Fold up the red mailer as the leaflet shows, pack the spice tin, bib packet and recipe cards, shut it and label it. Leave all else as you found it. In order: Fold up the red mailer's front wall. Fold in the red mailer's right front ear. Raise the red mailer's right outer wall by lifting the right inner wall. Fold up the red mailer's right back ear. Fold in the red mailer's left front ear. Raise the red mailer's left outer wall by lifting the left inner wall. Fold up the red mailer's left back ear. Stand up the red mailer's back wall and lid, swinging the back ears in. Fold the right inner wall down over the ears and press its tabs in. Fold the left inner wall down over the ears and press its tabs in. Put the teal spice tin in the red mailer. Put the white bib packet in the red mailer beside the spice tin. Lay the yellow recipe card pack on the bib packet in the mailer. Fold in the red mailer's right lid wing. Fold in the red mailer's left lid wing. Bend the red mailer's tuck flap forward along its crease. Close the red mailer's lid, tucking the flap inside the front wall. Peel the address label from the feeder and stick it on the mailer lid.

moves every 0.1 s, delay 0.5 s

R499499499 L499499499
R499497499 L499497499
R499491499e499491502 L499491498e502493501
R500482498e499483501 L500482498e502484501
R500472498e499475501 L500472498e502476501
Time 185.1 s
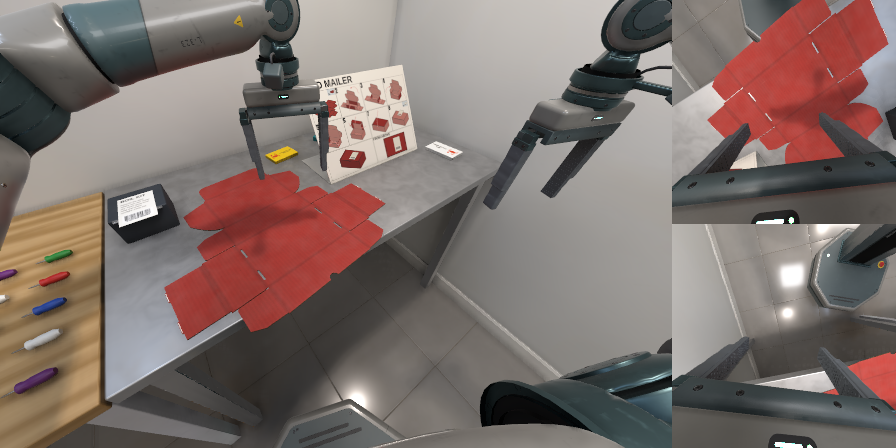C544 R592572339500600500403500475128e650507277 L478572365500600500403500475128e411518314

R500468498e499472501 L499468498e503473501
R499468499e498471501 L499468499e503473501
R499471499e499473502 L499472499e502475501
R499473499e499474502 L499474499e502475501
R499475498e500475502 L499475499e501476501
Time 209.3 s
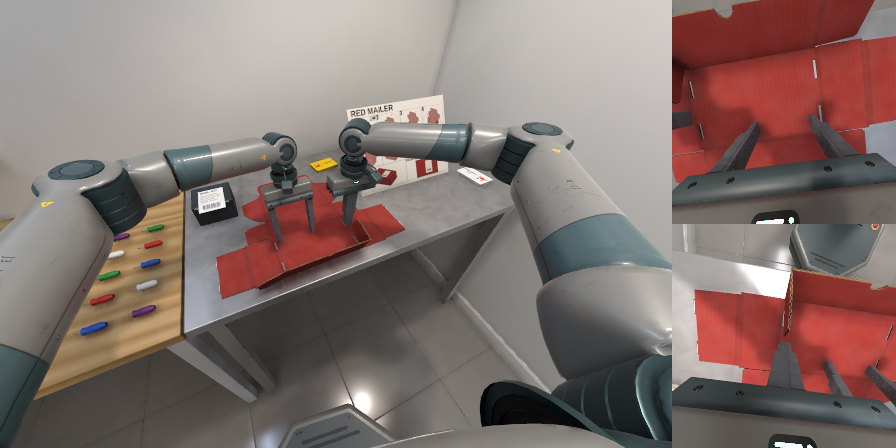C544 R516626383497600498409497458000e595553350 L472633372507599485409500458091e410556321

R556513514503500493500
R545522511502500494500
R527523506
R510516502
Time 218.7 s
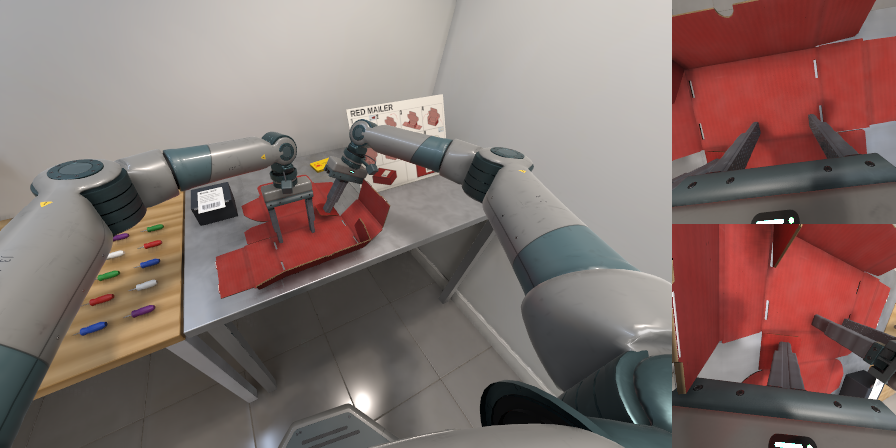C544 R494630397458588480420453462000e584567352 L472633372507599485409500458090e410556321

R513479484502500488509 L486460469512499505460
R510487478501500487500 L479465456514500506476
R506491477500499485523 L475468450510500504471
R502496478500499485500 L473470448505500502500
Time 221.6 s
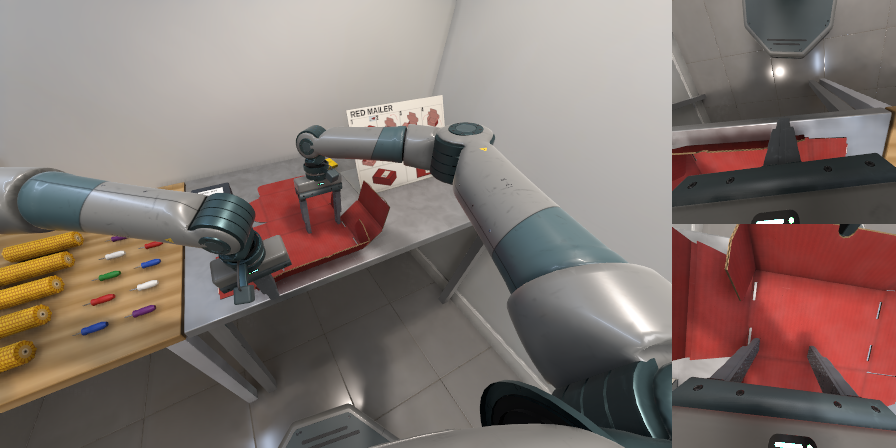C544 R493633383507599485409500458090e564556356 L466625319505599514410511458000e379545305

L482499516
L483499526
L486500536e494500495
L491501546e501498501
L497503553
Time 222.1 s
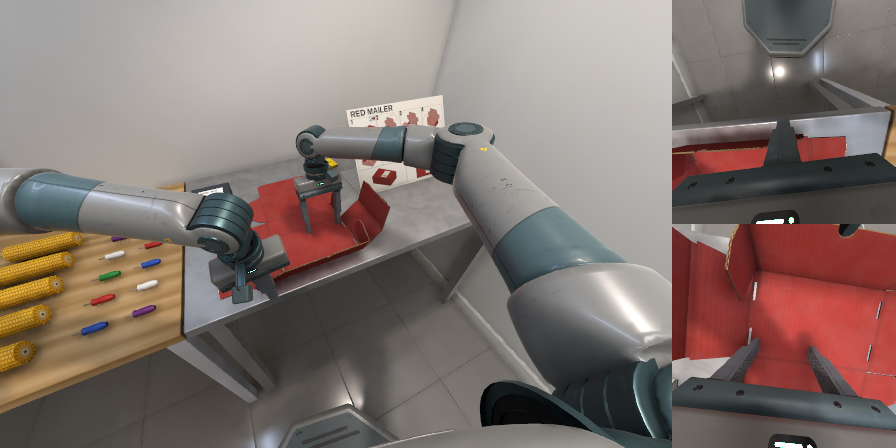C544 R493633383507599485409500458090e564556356 L464626320505599514409511459000e377546303

L509507550
L521512541
L529516528
L533517518
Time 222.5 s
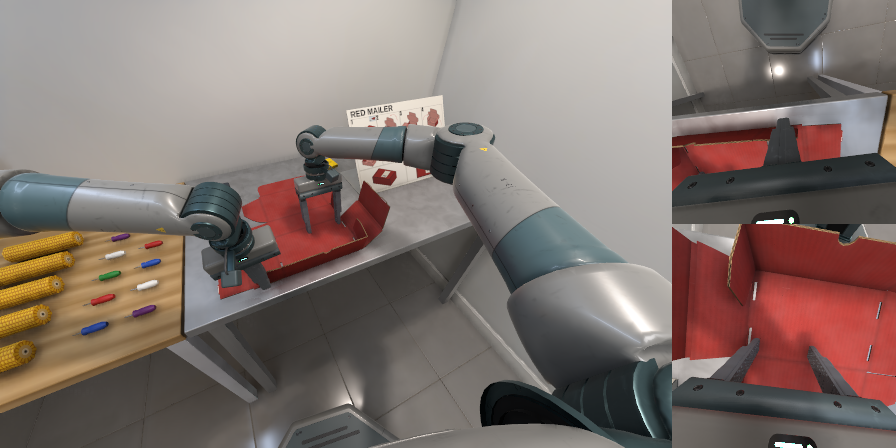C544 R493633383507599485409500458090e564556357 L459626329506599513409511459000e374546301

L532513508
L530508500
L526503494
L521501491
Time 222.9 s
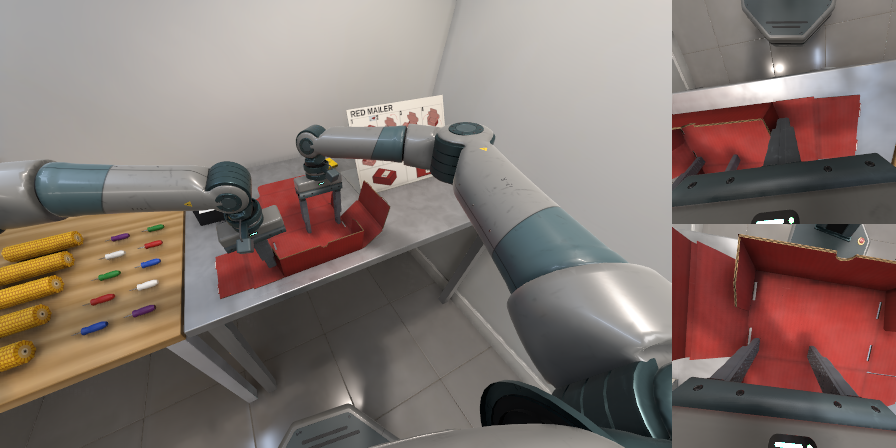C544 R493633383507599485409500458090e564556356 L462628345506599513409510459000e382548307

L514500492
L506499497
L493495511496500499500
L481490524493500499500
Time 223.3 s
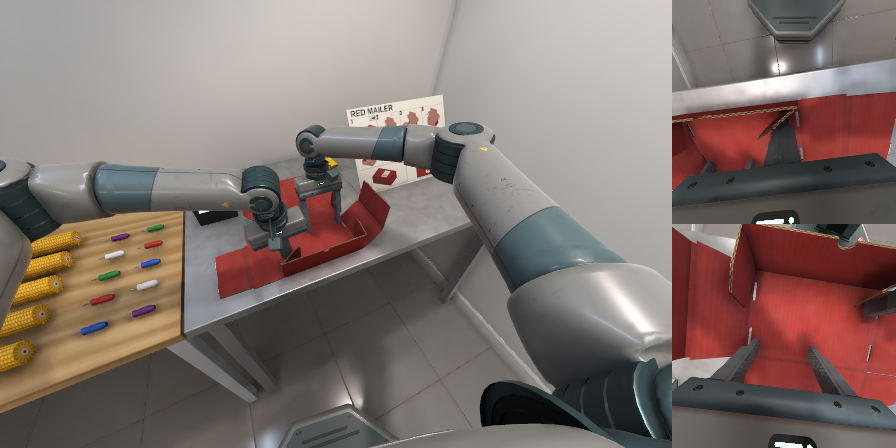C544 R493633383507599485409500458090e564556356 L473632347505599513409510459000e391550313

L471485534491500499500
L466483534492500499500
L456486520494500501500
L446491503496500504500e473491483
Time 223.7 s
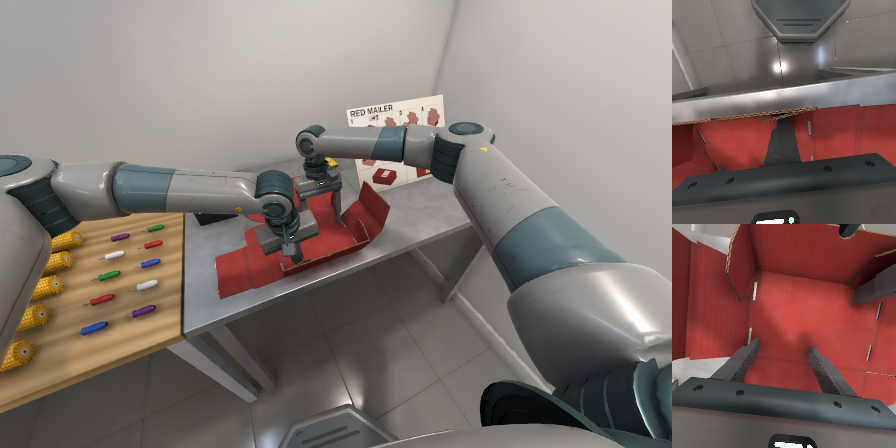C544 R493633383507599485409500458090e564556356 L478632345505599514409510459000e393551314

L438495489497499506500e464490476
L437497481497500507500e465491475
L439500474497500507500e465493473
Re497506500 L442503467497500507500
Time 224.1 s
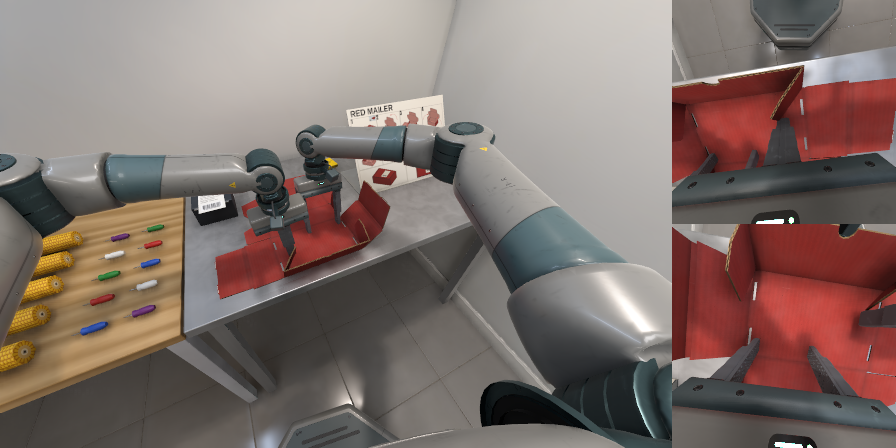C544 R493633382507599485409500458090e564556356 L468627356506600504409507458000e390549312

L445504463497500507500
L447506462496500507500
L453514466496500507500
L462522472497500506500
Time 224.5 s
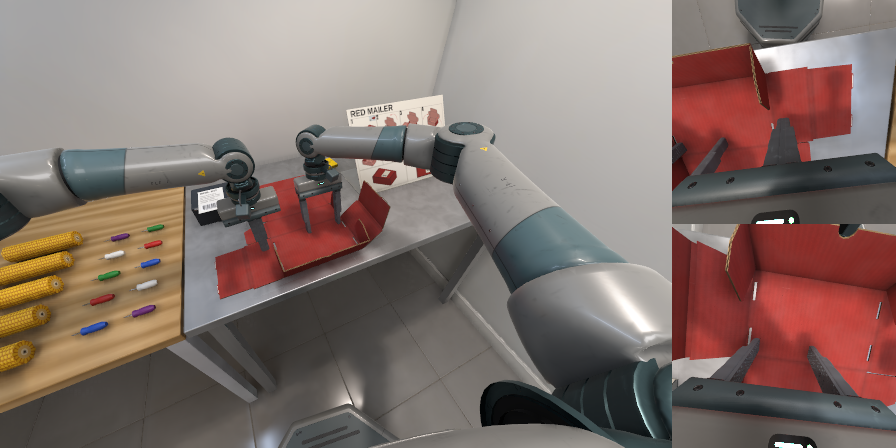C544 R493633383507599485409500458090e564556356 L448625353500600500409500458000e377545303

L477522483498500504500
L491516493
L503508501
L508503503
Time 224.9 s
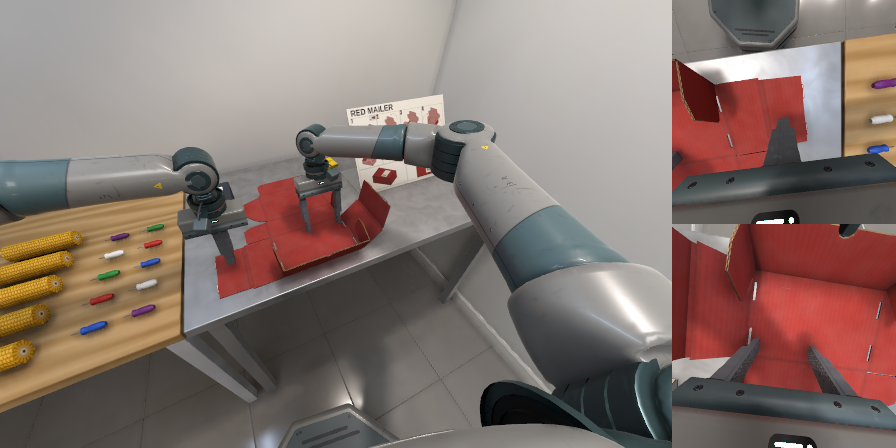C544 R493632383507599485409500458090e564555356 L429626340492600497410492458000e365545292

L508501504
L506499503500500499500
L506494503502500495500
L506487503505500490500e487497484
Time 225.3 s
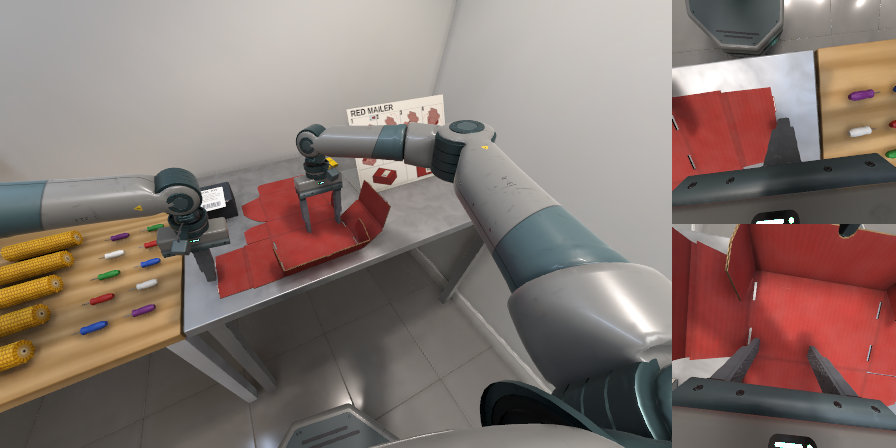C544 R493632383507599485409500458090e564555357 L421633335488599495410487458000e363548290

L508480504508500483500e477497471
R499513498 L512476506510500478500
L517475508511500476500
L520477510511500476500
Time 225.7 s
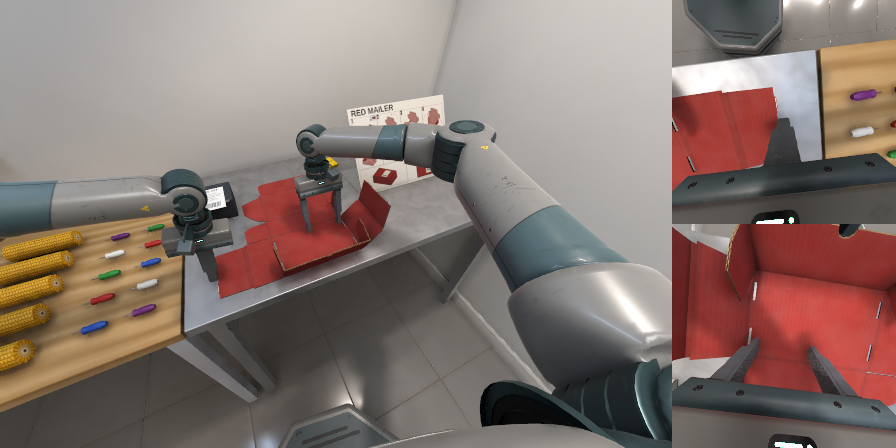C544 R493632383507599485409500458090e564555357 L422633335487599494410486459000e363548291

L526482513509500481500
L530489515506500487500
L536497517
L534501516501500498500
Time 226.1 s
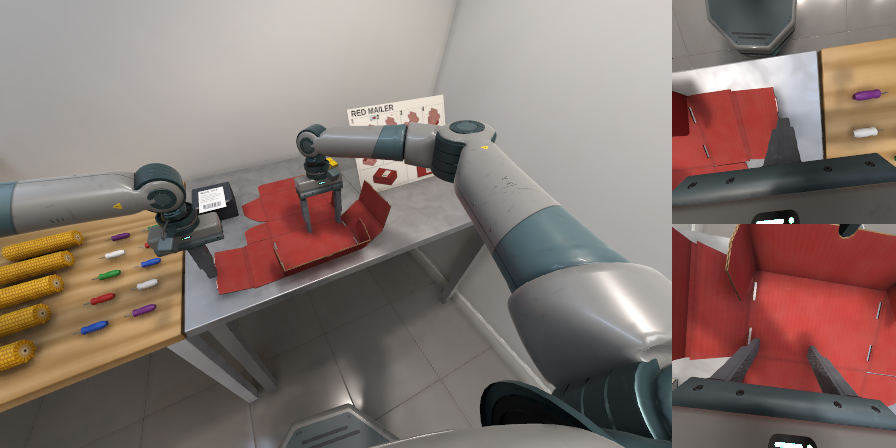C544 R493633383507599485409500458089e565555357 L424627336505600502409506458000e355548279

L524501511
L514501506
hold
hold
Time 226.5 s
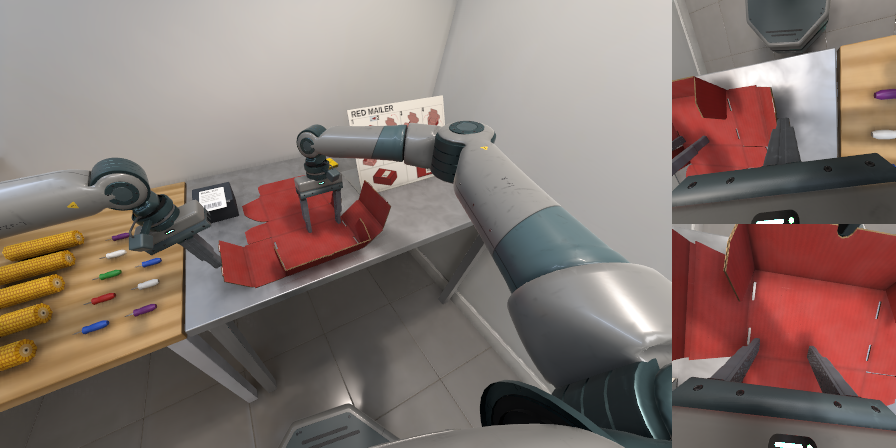C544 R493633383507599485409500458089e564555357 L431621340525596511413527460000e353550277

hold
L500513500499500502500
L499526499498499504500e507508510
L499534499495499510500e517505522
